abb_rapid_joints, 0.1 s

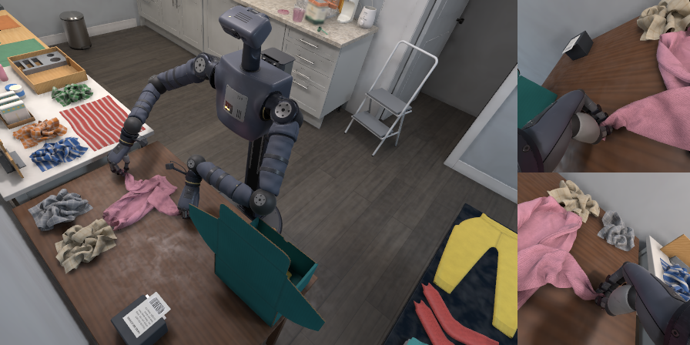R joints 27 55 -46 108 33 -58 47, 525 -269 15, 0 7 -100, 100 3 0, 0, tips 16 37 125, 22 52 126, 4 51 125, -12 47 122, -28 49 110. L joints 52 27 -85 112 19 -105 116, 462 92 15, 4 -5 -100, -80 -60 0, 1, tips 15 -34 125, 21 -50 125, 4 -50 125, -13 -47 122, -27 -49 110. Torso joints 703. Base. Camera 877 757 1057, -56 -43 -71, -69 72 11
T_ROB_R: MoveAbsJ [26.9,54.8,-45.5,107.9,33.5,-57.6,46.7], vmax, fine, tool0;
T_ROB_R: g_MoveTo 0.0;
T_ROB_R: Set_thumb [15.8,37.0,124.6];
T_ROB_R: Set_index [21.6,52.3,126.0];
T_ROB_R: Set_middle [3.9,51.1,125.0];
T_ROB_R: Set_ring [-12.2,46.7,122.0];
T_ROB_R: Set_little [-27.8,49.0,109.5];
T_ROB_L: MoveAbsJ [51.7,27.1,-85.1,112.1,18.9,-105.1,116.3], vmax, fine, tool0;
T_ROB_L: g_MoveTo 1.0;
T_ROB_L: Set_thumb [14.5,-34.3,125.1];
T_ROB_L: Set_index [20.6,-50.3,125.5];
T_ROB_L: Set_middle [3.9,-50.3,125.4];
T_ROB_L: Set_ring [-12.7,-47.2,121.7];
T_ROB_L: Set_little [-27.1,-48.7,109.6];
Set_torso [703.4];
Set_base [0.0,0.0,0.0];

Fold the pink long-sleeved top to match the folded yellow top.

T_ROB_R: MoveAbsJ [26.8,54.8,-45.6,107.5,33.6,-57.4,46.6], vmax, fine, tool0;
T_ROB_R: Set_thumb [21.1,79.9,99.1];
T_ROB_R: Set_index [19.1,27.6,112.9];
T_ROB_R: Set_middle [4.9,39.7,118.5];
T_ROB_R: Set_ring [-12.2,46.6,122.0];
T_ROB_L: MoveAbsJ [51.5,27.0,-85.3,111.8,18.8,-104.8,116.4], vmax, fine, tool0;
T_ROB_L: g_MoveTo 0.0;
T_ROB_L: Set_thumb [16.6,-53.2,119.1];
T_ROB_L: Set_index [19.6,-40.3,121.5];
T_ROB_L: Set_middle [3.9,-47.3,123.4];
